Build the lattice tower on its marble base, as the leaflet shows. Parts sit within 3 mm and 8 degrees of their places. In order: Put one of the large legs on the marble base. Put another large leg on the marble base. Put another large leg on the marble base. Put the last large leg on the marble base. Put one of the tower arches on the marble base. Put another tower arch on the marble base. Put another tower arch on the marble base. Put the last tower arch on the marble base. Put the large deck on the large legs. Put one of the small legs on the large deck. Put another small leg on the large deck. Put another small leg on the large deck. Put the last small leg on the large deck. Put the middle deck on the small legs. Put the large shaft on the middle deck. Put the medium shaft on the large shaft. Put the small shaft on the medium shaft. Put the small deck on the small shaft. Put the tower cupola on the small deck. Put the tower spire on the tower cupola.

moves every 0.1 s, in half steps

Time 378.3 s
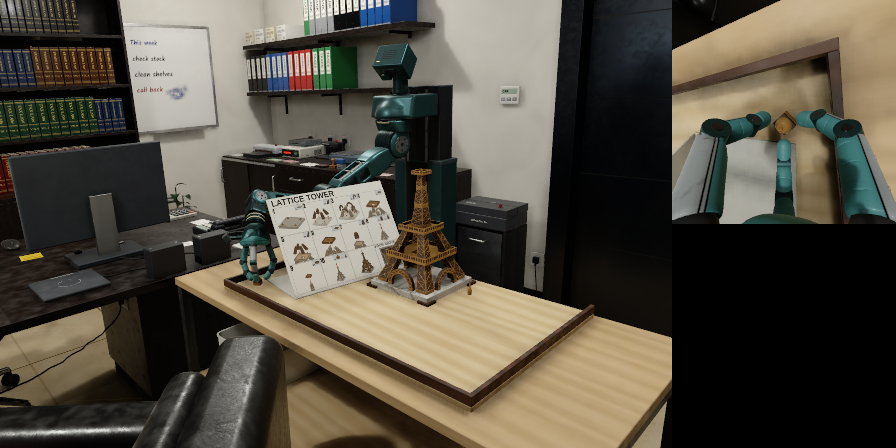C516 R433644619502596471504529596036t500473652i523513653m477513653e488601688

R500460500
R499454498506506498500
R498462497514516495500
R498476497517526487500
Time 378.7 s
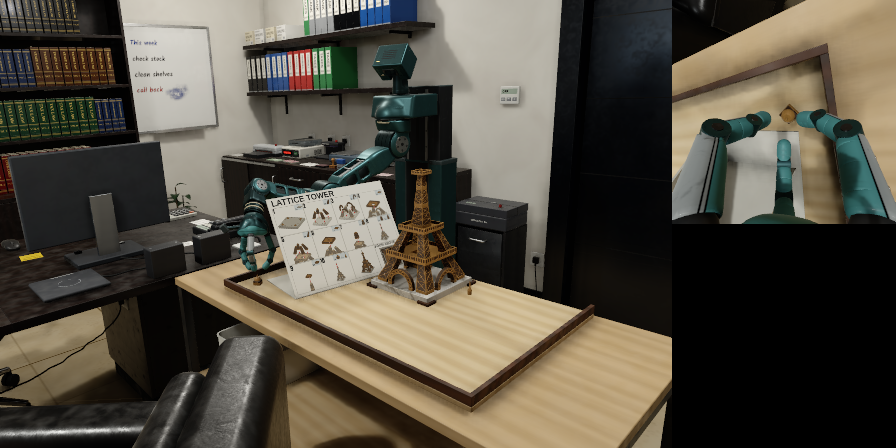C516 R432636619502597477512522597036t500473652i523513653m477513653e487598686

R496488501517534482500
R497496502517530487500
R503502498522516499500
R505506494520506507500
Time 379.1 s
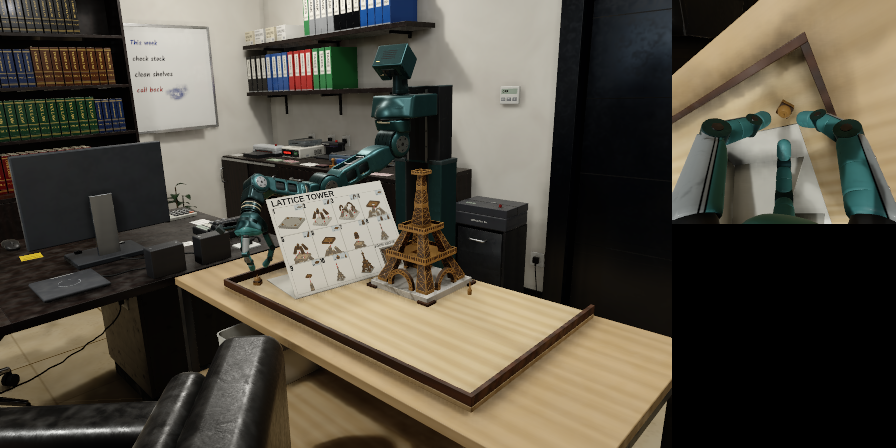C516 R432635619506599491530507595036t500473652i523513653m477513653e486590681

R504512492513500507500
R502512496506498505500
hold
hold
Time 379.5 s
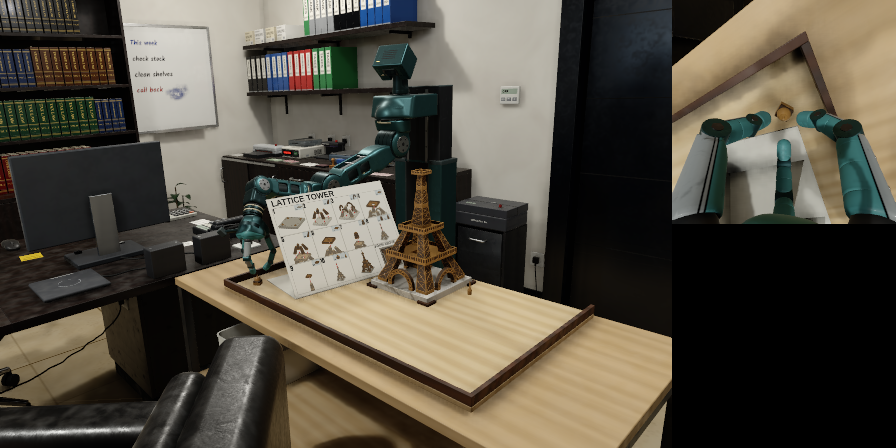C516 R433637618503600495529504596036t500473652i523513653m477513653e488589679

R500500500
hold
hold
hold
R500504500
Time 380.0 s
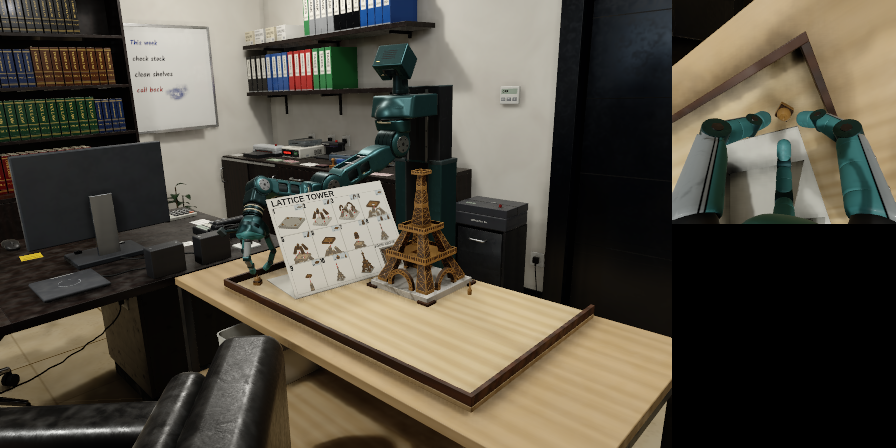C516 R433637618503600495529504596036t500473652i523513653m477513653e488589679

R500510500500498500500
R500520500500496500500
R500528500500496500500
R500532500
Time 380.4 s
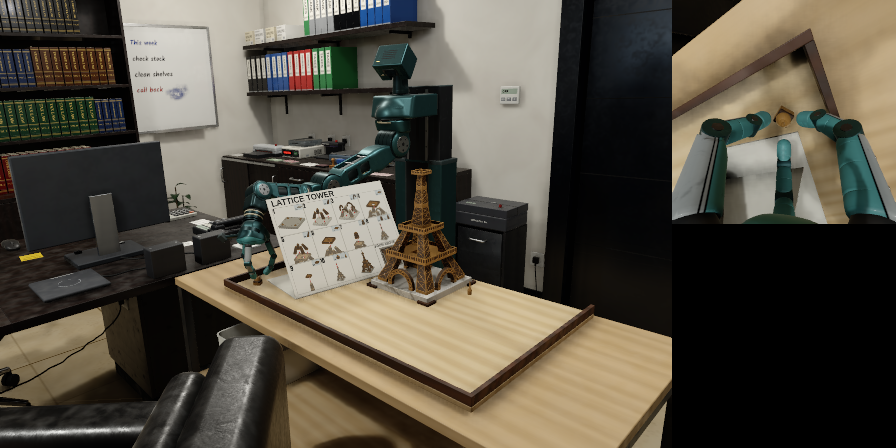C516 R433642618503600495527504596036t500473652i523513653m477513653e488589679

R500532500
R500524500
R500514500
R500506500
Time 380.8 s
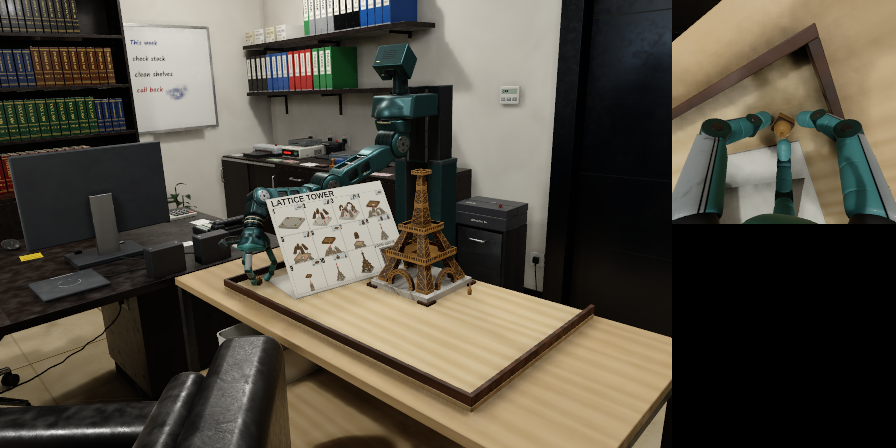C516 R433647618503600495527504596036t500473652i523513653m477513653e488589679

hold
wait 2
Rt500505500i495497500m505497500
hold
Rt500505500
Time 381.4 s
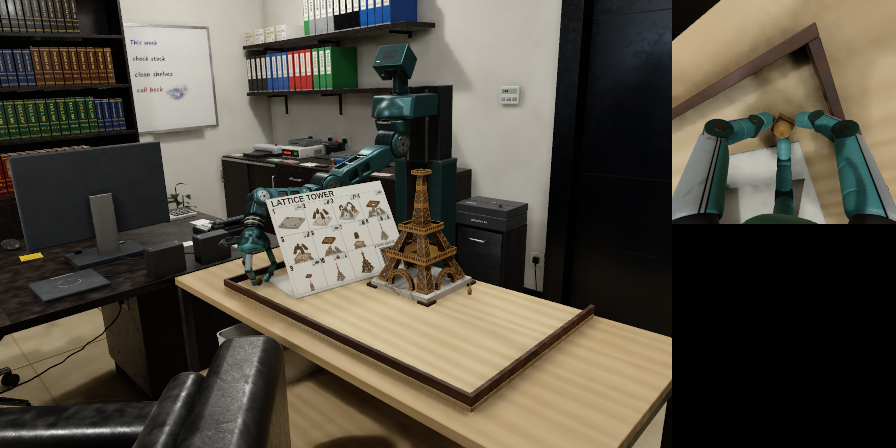C516 R433647618503600495527504596029t500477652i520511653m480512653e488590679

Rt500505500i495497500m505497500
Rt500505500i495497500m505497500
Rt500501500i498499499m502499499
Rt500503498i494496496m506497496
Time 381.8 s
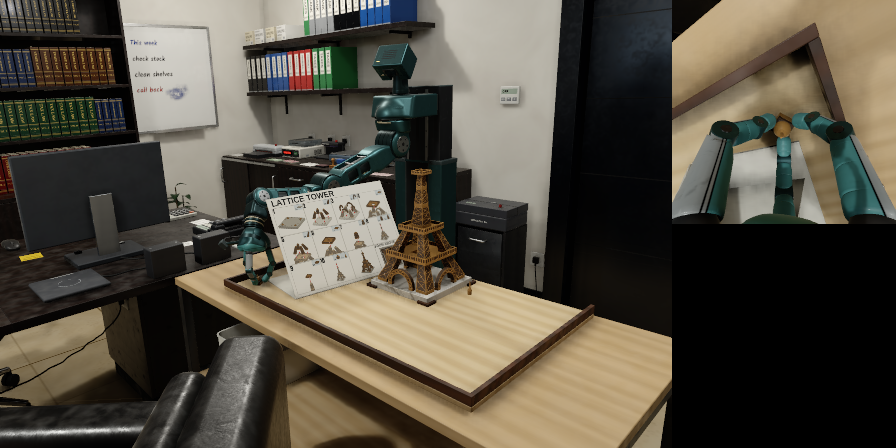C516 R433647618503600495527504596024t500480653i518510654m482510654e488590679

Rt500507496i489494494m511494494
Rt500510495i487492493m513492493
Rt500509496
R500496500
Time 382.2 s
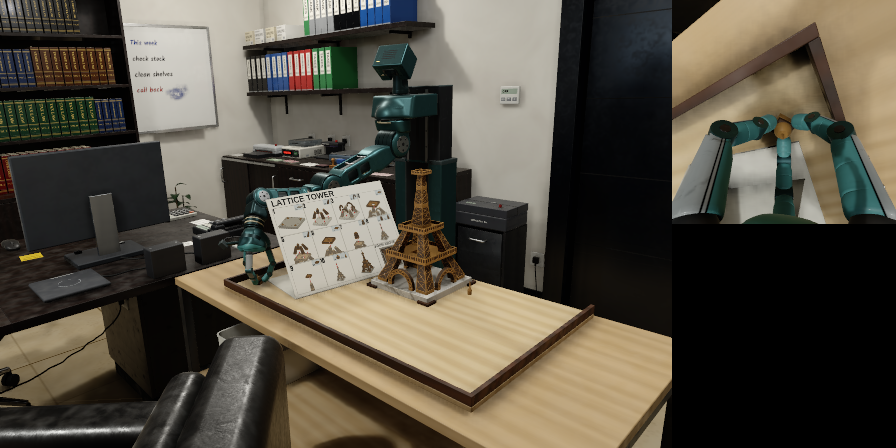C516 R433647618503600495527504596021t500482651i517510652m483510652e488590679

R500492500t500507497
R498486501
R498482501
R500478500
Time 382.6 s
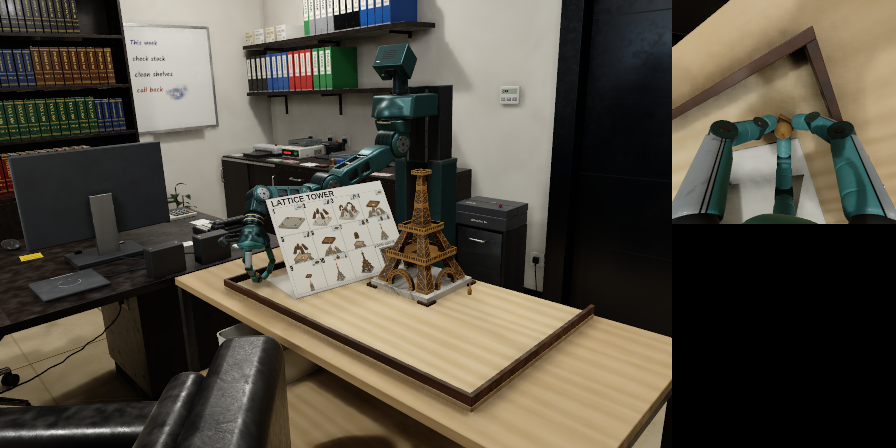C516 R433644619503600495527504596021t500482651i517510652m483510652e488589679

R500476500
R502478499
R500484500
R500490500
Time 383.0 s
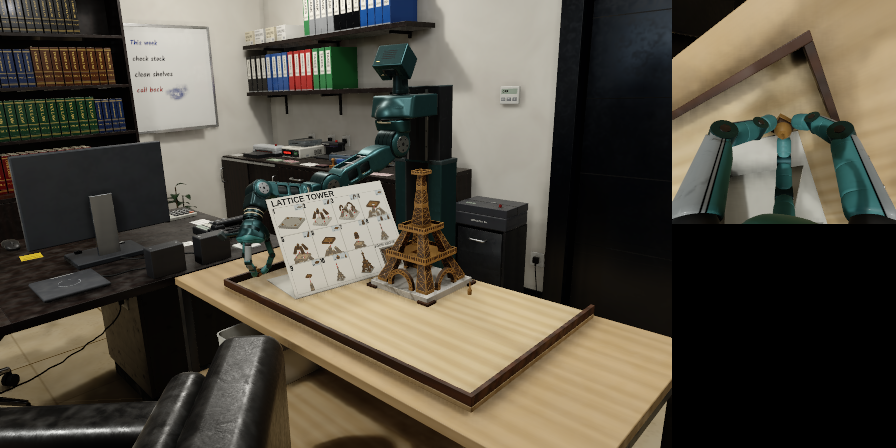C516 R433640618503600495527504596021t500482651i517510652m483510652e487589679

hold
R500498500
hold
hold
R500490500
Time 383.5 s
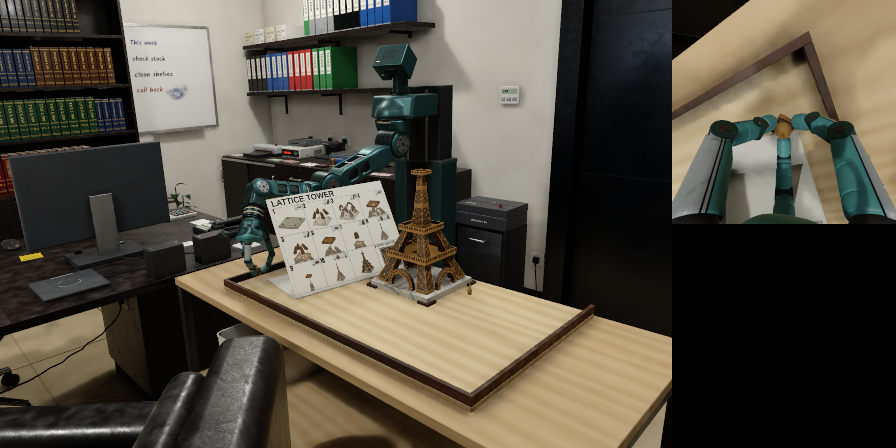C516 R433639618503600495527504596021t500482651i517510652m483510652e487588679

R500480500499502498500
R495462496494508495500
R491446495487516490500
R483434488478526481500i487494493m513494493
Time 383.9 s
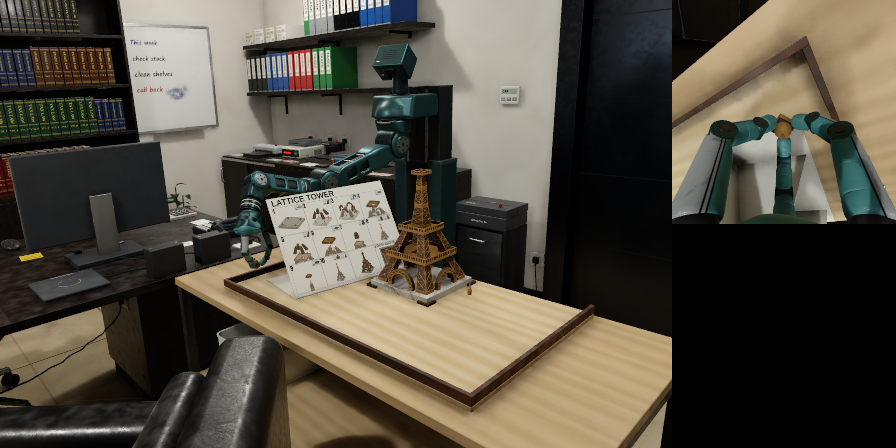C516 R432632617506599490533507594021t500482651i517510652m483510652e486586679

R475430481469536476500i487494493m513494493
R473424468466540476500i487494493m513494493
R477422457467536480500i487494494m513494494
R493426448477522490500i487494494m513494494
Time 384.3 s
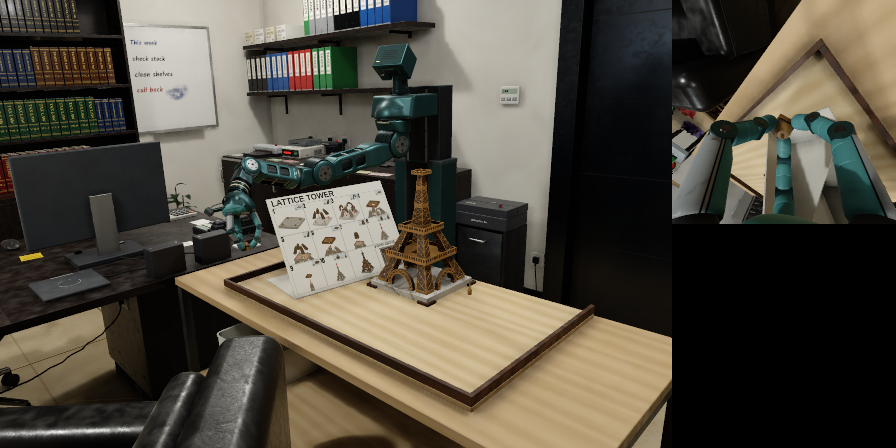C516 R427615610517592464559520578021t500482651i517510652m483510652e482576682

R510436444487508500500i487494494m513494494
R535442443498492507500i486494493m513494494
R555450450507480512500i486494493m513494494
R577452456514468515500i486494493m513494494
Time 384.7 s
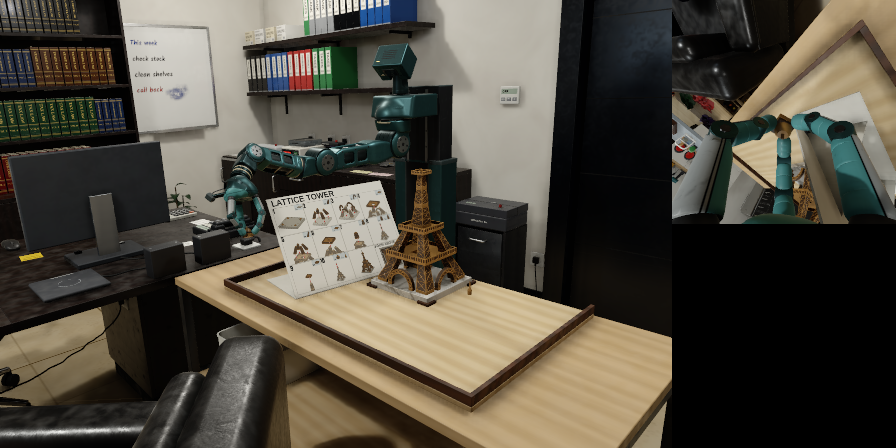C516 R433602599515591462555524580021t500482651i517510652m483510652e485567676

R595454463518460514500i486494493m513494494
R607458466520454513500i486494493m513494494
R611462470520452513500i486494494m513494494
R614466471516452511500i486494494m513494494
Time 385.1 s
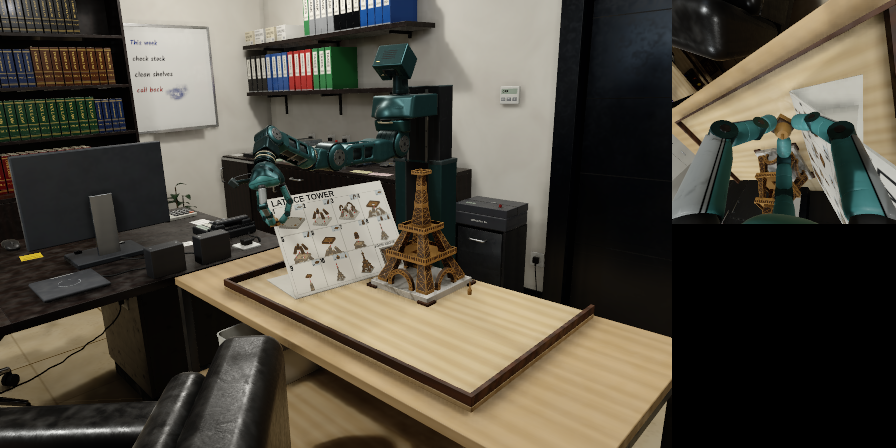C516 R455594592515597480524516596021t500482651i517510652m483510652e493562666

R612468472512454509500i486495493m513494494
R613472474509456508500i486494493m513494494
R613474474506458508500i486495493m513494494
R609476474504462505500i486495493m514494494
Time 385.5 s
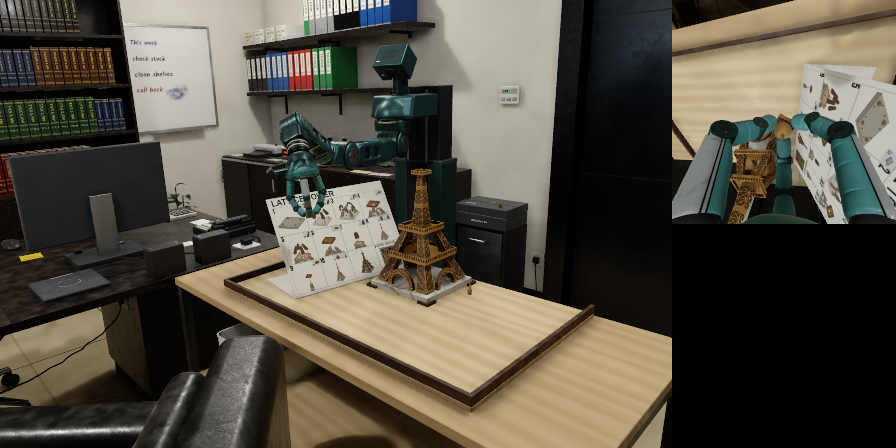C516 R480587586512599491490510599021t500482651i516510652m483510652e504561658

R599478477501466504500i486495494m514495494
R581480481499472506500i486495494m514495494
R562486485500478503500i486495494m514494494
R543490490498484501500i486495494m514495494
